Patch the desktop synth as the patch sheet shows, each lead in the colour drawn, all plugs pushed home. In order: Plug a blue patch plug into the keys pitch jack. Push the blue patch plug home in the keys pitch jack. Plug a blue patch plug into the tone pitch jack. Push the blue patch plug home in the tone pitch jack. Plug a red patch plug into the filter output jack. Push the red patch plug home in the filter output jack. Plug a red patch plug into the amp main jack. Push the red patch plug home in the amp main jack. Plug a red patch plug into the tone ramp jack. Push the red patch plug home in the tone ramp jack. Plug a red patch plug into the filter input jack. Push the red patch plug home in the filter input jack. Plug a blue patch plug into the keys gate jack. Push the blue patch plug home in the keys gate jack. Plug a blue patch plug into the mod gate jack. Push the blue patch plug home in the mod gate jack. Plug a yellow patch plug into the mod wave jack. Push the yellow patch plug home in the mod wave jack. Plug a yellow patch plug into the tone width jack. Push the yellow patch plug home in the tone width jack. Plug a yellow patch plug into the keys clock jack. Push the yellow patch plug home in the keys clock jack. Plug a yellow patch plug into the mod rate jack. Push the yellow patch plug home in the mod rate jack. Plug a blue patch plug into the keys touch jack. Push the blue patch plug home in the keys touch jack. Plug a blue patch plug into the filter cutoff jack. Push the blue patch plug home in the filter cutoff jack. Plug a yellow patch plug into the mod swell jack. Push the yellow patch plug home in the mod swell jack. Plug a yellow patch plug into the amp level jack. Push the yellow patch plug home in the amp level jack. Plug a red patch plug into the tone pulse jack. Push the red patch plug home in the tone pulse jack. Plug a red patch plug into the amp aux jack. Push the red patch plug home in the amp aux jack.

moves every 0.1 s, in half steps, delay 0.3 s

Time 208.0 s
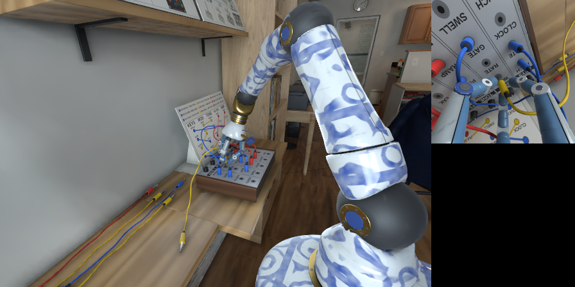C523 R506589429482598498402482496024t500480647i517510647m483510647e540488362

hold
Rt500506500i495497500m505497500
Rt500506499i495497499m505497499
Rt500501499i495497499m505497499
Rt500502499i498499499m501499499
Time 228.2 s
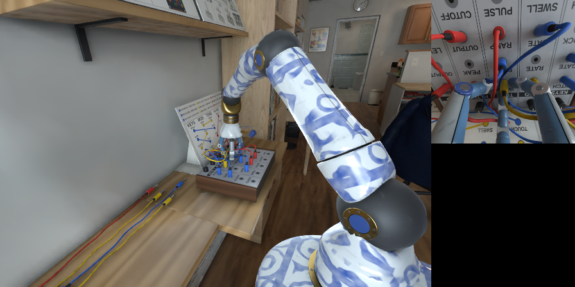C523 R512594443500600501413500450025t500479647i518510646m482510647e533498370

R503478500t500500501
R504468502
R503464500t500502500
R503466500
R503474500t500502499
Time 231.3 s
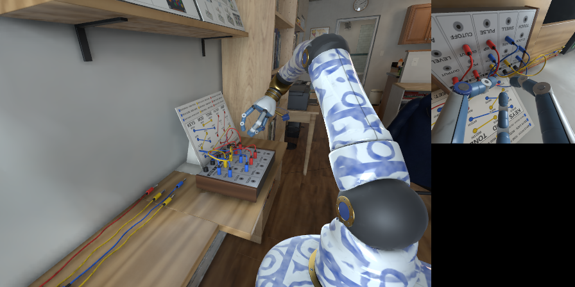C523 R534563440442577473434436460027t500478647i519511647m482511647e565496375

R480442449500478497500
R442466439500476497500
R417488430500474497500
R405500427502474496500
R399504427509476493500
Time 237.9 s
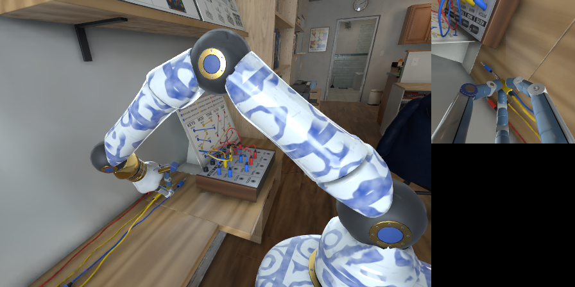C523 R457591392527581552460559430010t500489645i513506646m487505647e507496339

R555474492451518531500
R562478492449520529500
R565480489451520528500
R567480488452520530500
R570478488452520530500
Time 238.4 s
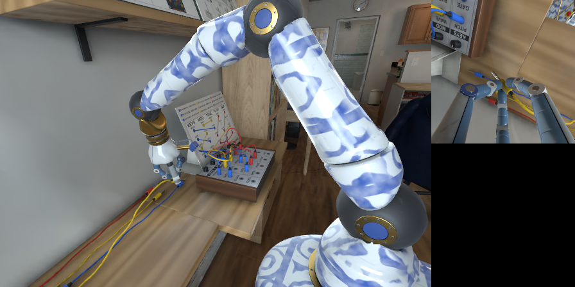C523 R468583389509598515440517422010t500489645i513506646m487505647e529484346

R574478488451522531500
R577478485452522533500
R580478483455522533500
R585476482459524535500
R586476483465526533500
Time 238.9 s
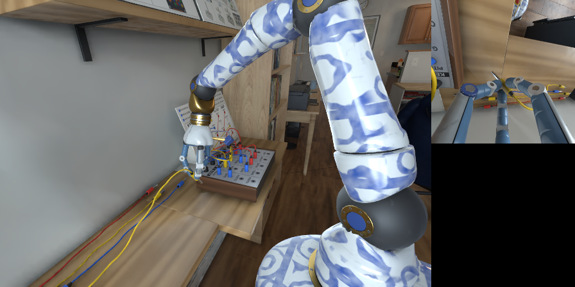C523 R486577385480594474428467439010t500489645i513506646m487505647e548479348

R588476489475530527500
R588478502486532521500
R579482527500536513500
R566488552511538507500
R548498574517536505500
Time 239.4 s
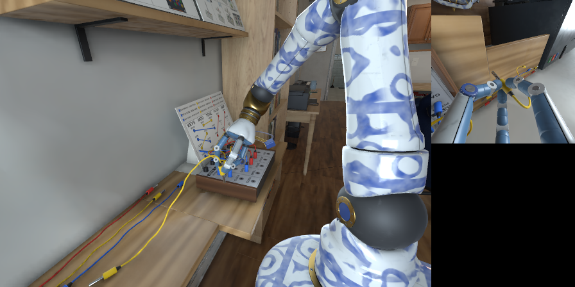C523 R508570381446573459431433472010t500489645i513506646m487505647e561476342

R532508587517532505500
R519524582514524505500
R508538565510516503500
R501548540
R498550520
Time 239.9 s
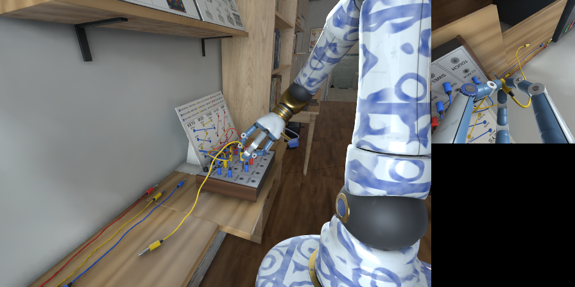C523 R521569399431571487430430487010t500489645i513506646m487505647e565476344

R496538508
R498524501
hold
R500502500
hold
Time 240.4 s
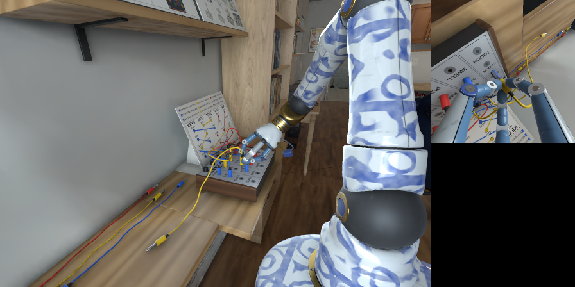C523 R522581407430571492430430488010t500489645i513506646m487505647e567480353

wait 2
R500508500501500502500
R499518498
R499522498500502503500
R500522500
R500520500
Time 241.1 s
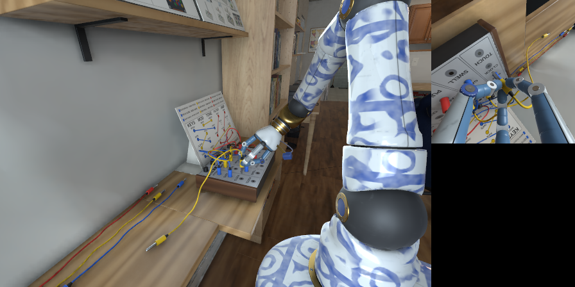C523 R521583407430571493430429488010t500489645i513506646m487505647e567481354

R500518500
R500516500
R500512500
R500506500
hold
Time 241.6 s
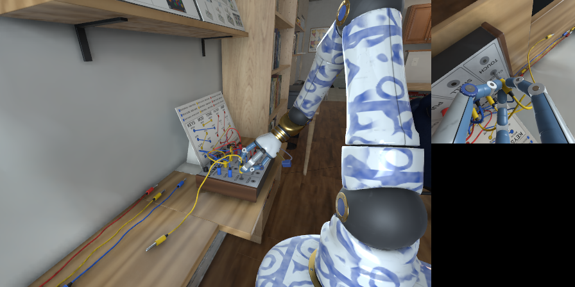C523 R521589407429570493431429489010t500489645i513506646m487505647e568483358

R500502500
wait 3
Rt500498501i497499499m503500499
Rt500494501i501502499m498502499
Rt500492501i504503500m496504500
Rt500493501i504503500m496504500
hold
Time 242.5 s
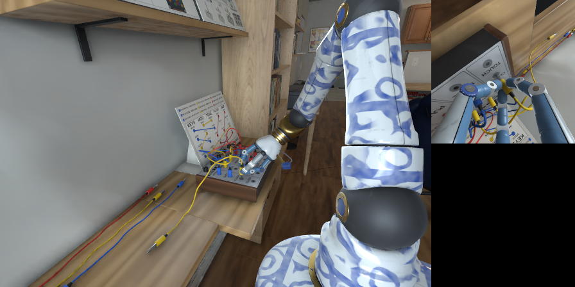C523 R522590407429570493431429489011t500488645i513507647m487506647e568483359

hold
R496498498502498486500
R493496498502498470500
R490494497503500462500
R492494499504502456500
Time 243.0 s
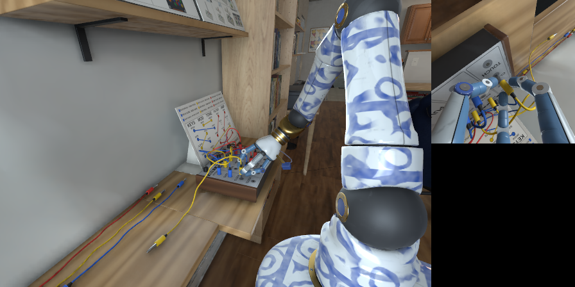C523 R521590407432573493428432488024t500480647i518510647m483510647e567482358

R489492499505502451500
R489492499505500451500
R489494499505500451500
R490496500504500453500
R490496500505500458500
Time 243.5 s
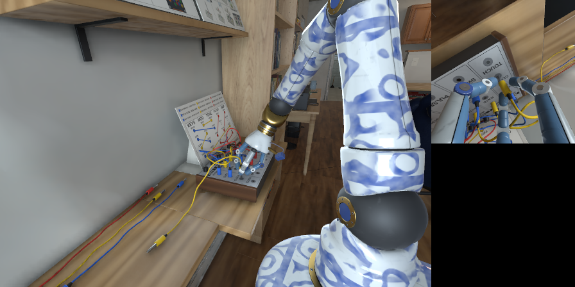C523 R520589407462592496409462486024t500480647i518510647m483510647e556478348

R492496499504500463500t500503500i498499500m502498500
R494498499503500478500t500505500i496498500m504497500
Rt500505500
Rt500505500i496497500m504497500
Rt500505500i496497500m504497500
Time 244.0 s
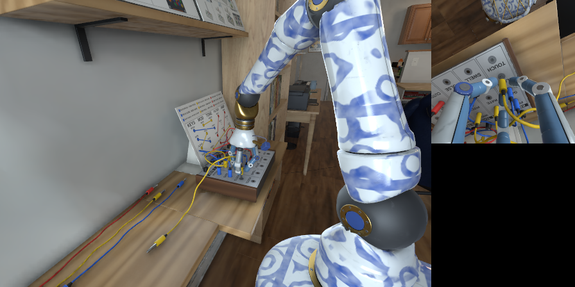C523 R518588407498600500401499485022t500482647i517510647m484510647e547478346

Rt500500499i496497500m505498500
Ri495497500m505498500
Rt500513494i485492491m514492491
Rt500525486i473485478m527485478
Rt500533478i464480465m536480465
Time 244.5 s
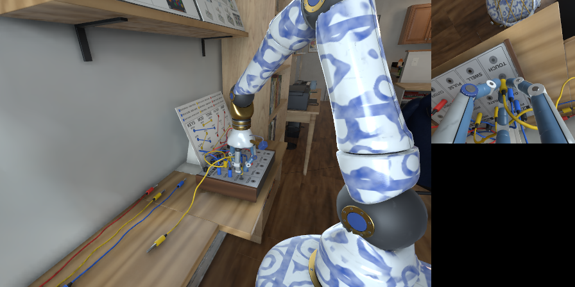C523 R518588407500600501401500485011t500486647i512506647m489506647e547478346

Rm535480466
R500506500t500530479i466480467
R500512500
R500520500t500529480
R500526500
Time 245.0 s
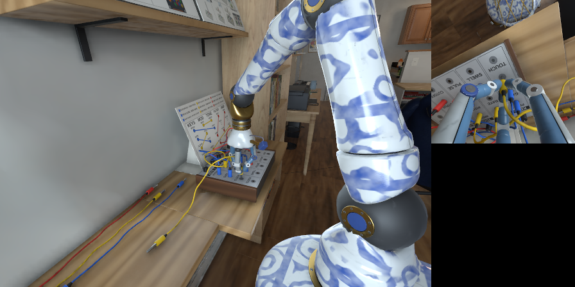C523 R519588407500600501401500485006t500489645i510506646m490506646e547478346

R500528500
R499530498
R500532500
R500526500
R499520498
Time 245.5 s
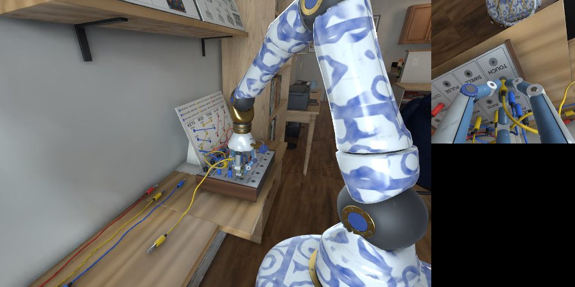C523 R519592407500600501401500485006t500489646i510506646m491506646e546479348

hold
hold
R500508500
R500500500500500500500t500523486i472484478m528484478
R500500500t500508496i489494494m511494494
R500500500t500499500i499500500m500499500
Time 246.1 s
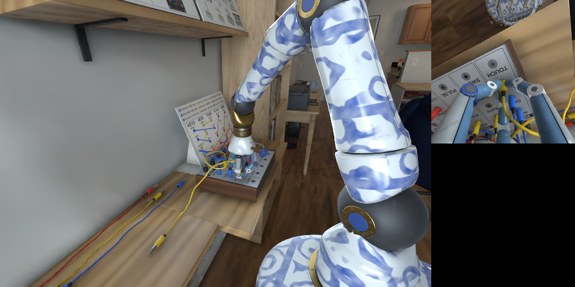C523 R519594407500600501401500485006t500489645i510506645m491506646e546480349

Rt500499500i501500500m499500500
Rt500499499i501500499m499500499
Rt500499499i501501499m499501499
Rt500495500i504502500m495503500
Rt500493500i505503500m494503500
Rt500495501i504503501
Rm497501501
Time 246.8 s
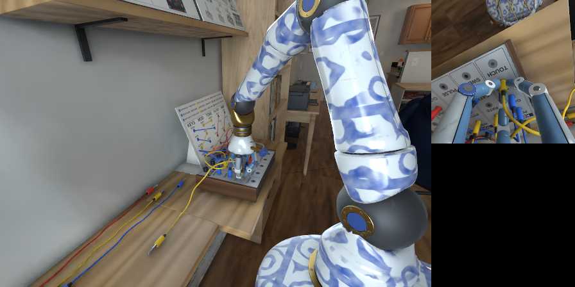C523 R519594407500600501401500485013t500486645i513507646m488508646e546480348

Rt500499501i502501501
R500494500501500504500
R503488500500500510500
R507482499498500520500
R510478503496500531500
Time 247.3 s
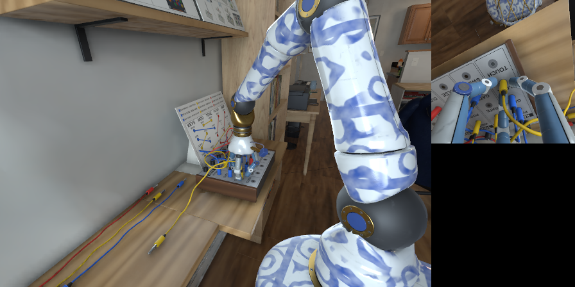C523 R519593407499600501401500485025t500479647i518510647m482510647e547479348

R511476501495500545500
R514474502495500552500
R517472502495500555500
R520470502495498552500
R528456503496498544500
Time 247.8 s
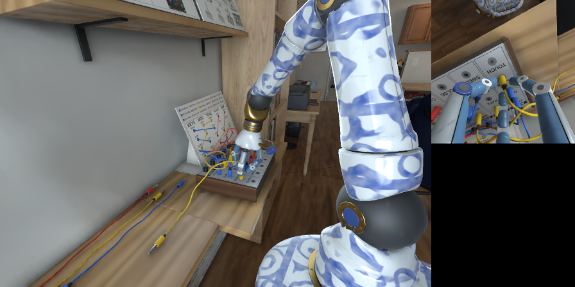C523 R520588407472596498405472486026t500479647i518510647m482510647e557477346

R538438500496500534500
R546416494498500520500
R546402487497498510500
R544392478491496502500
R535394473483494498500
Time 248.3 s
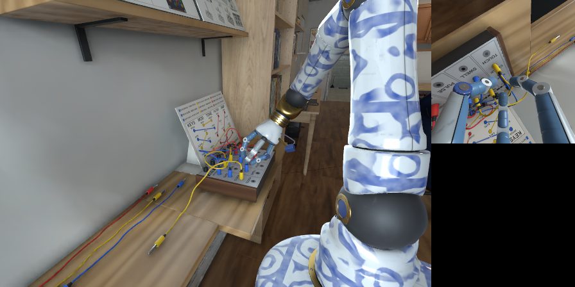C523 R527575407438578495423438488026t500479647i518510647m482510647e565476343

R514410469471488495500
R490430467459484494500
R454460465451482493500
R424490458450482491500
R405512457449486490500
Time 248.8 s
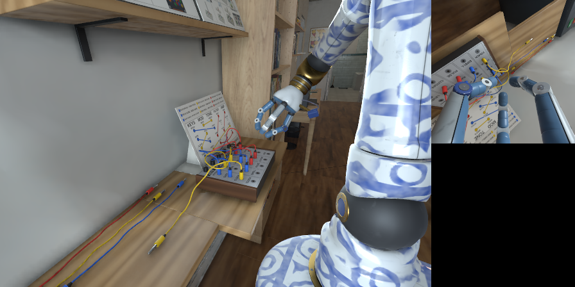C523 R535548400439576480423436493026t500479647i519510647m482510647e565474337

R404528458448494485500
R413538464449508477500
R422544465448520467500
R431544467450528455500
R435544472451534447500
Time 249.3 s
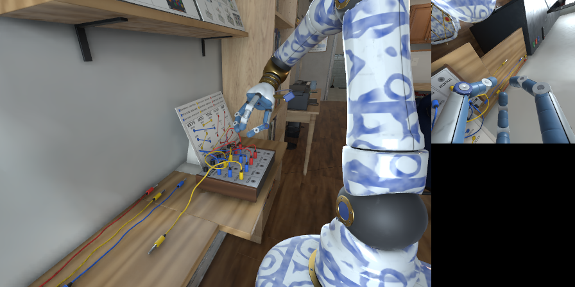C523 R514548388451564441416448513026t500479647i519510647m482510647e558479352

R435542472452538441500
R437544471455540439500
R437544471459540438500
R437542471465540439500
R435542469473544440500
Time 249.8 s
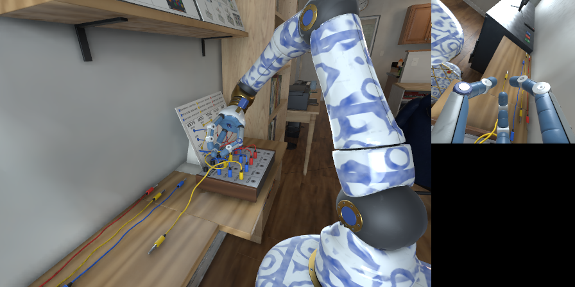C523 R495560379459554426415506552026t500479647i519510647m482510647e548486361

R435542469479546440500
R437540471483548442500
R438542473485550446500
R445544472488552449500
R454548477489552450500
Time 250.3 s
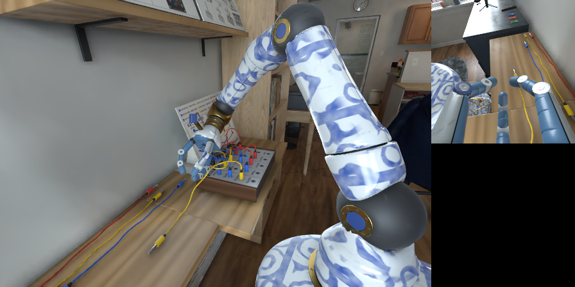C523 R477572371461556427461562568026t500479647i519510647m482510647e536489360

R468556485490550455500
R481564492493546462500
R492564496496536472500
R499556498498524484500
R500540500499512493500
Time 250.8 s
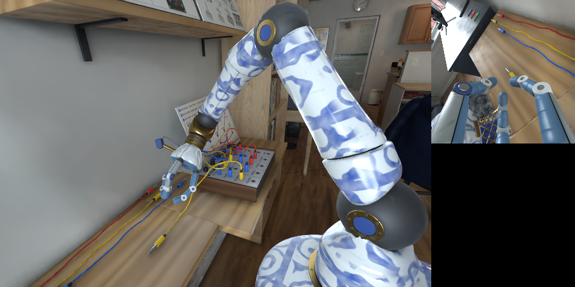C523 R465587365459567438525573563026t500479647i519510647m482510647e528490356

R500524500
R500512500
hold
hold
hold
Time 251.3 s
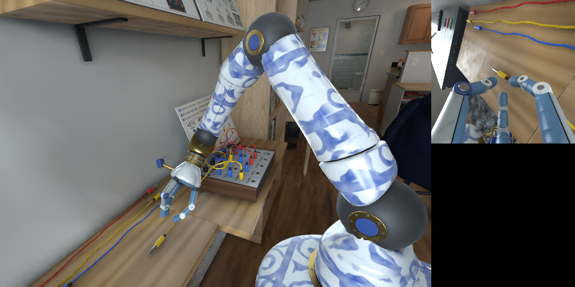C523 R464599364457571443542571556026t500479647i519510647m482510647e525493358

hold
R494506489500492500500
R486512475500486500500
R480518468500482500500
R480520465500480500500
R481520469500484500500
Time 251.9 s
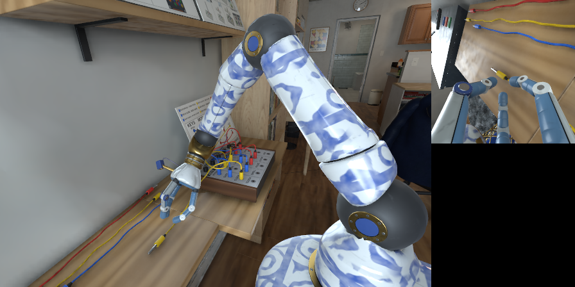C523 R464600363459571442540571558026t500479647i519510647m482510647e523494358

R484520477500488500500
R492522486
R496524495500498500500
R500520500
R501514502
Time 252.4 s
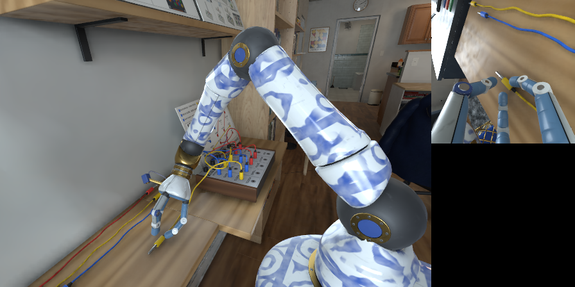C523 R459605355468571437531571563026t500479647i519510647m482510647e517499359

R500510500
Rm499504501
Rt500505500i495501501m505501501
Ri491499501
Rt500505500i495501501
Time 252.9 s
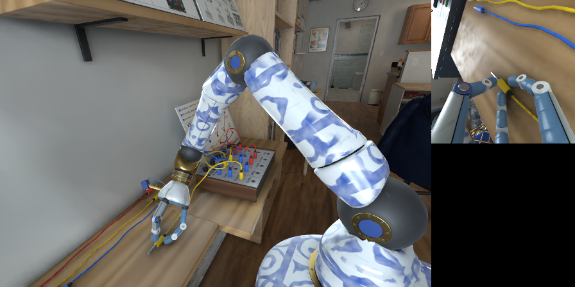C523 R459609355469571436531571563024t500479647i518507646m482506646e516500361

Rt500505500i495500501m505501501
Rt500501500i498502500m502503500
Rt500502498i494500498m505501498
hold
hold
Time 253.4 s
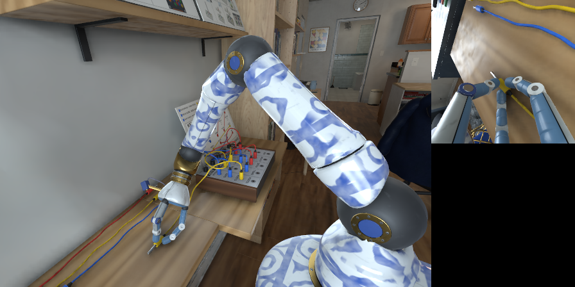C523 R459609355469571436531571563012t500486647i513504647m486504647e516501361

R500500500
R500498500
R500496500
hold
R502490499
R502478499
R500466500
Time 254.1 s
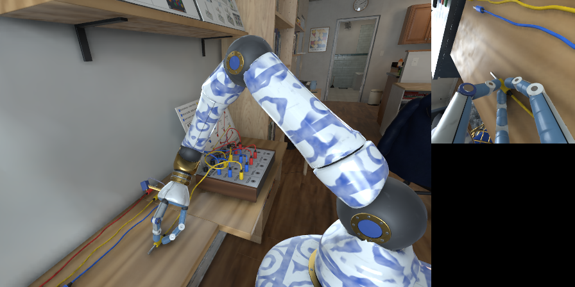C523 R459609355469571437531571563011t500487645i512505647m486505646e516500360

R500456500
R500462500
R500480500
R500494500
hold
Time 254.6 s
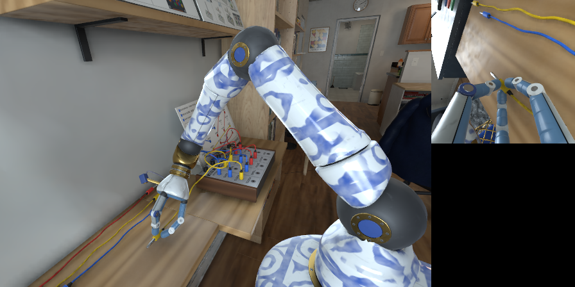C523 R459601355468571437531571564011t500487645i512505647m486505646e519495357

hold
R500492500
R500482500501498502500
R504468502503494508500
R512454503505492516500
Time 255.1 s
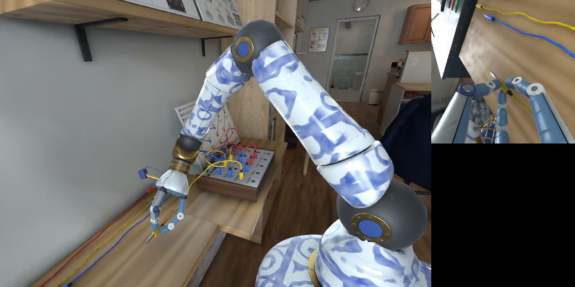C523 R459599354469571437531571563011t500487645i512505647m486505646e520495356

R532444508509486528500
R557444514515478539500
R583452521520474548500
R601460528522472551500
R612464529528470552500
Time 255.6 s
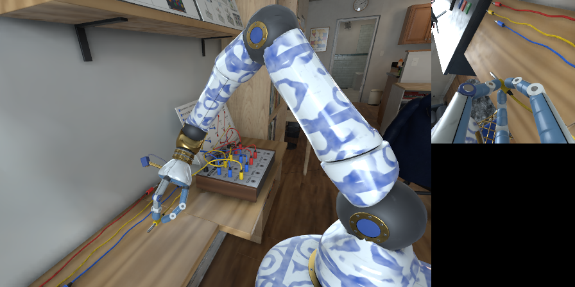C523 R464588356462569438513570570011t500487645i512505647m486505646e531486353

R616466531531470549500
R617466530533470548500
R619466531537470547500
R616468531541472542500
R614468535544472539500
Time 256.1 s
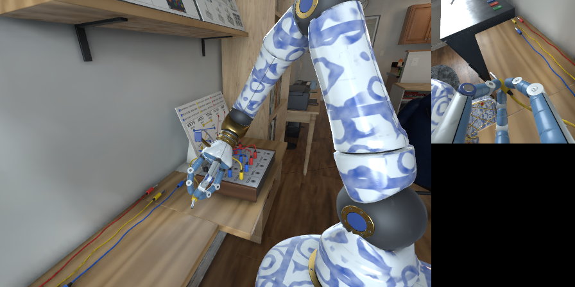C523 R492577364446562443464545582011t500487645i512505647m486505646e550478347

R603472547546472535500
R594480561550472532500
R579488578552472528500
R567494595555472525500
R554498605557472521500
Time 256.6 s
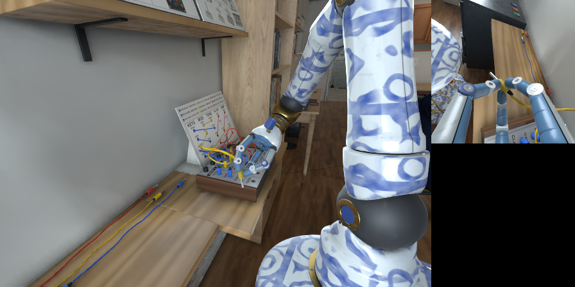C523 R521568375435560453436491576011t500487645i512505647m486505646e561476344

R543500606560472519500
R515502603564472516500
R483504595564474513500
R450506585557476508500
R428510577551478506500
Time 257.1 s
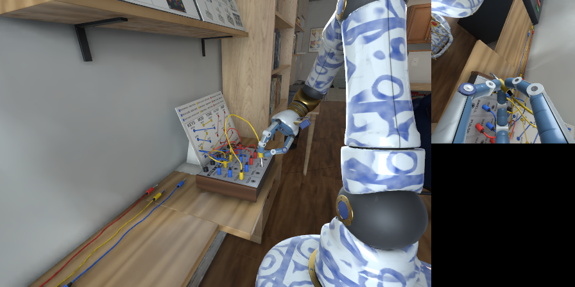C523 R536567404432567471427440533011t500487645i512505647m486505646e565481355

R427524562537486504500
R442536546524492501500
R464546528
R484548515
R495536507
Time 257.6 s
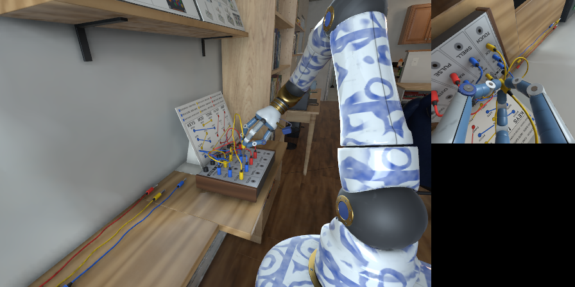C523 R521571422431571485429430495011t500487645i512505647m486505646e562485362

R498522501
R499510498
hold
hold
R500500500
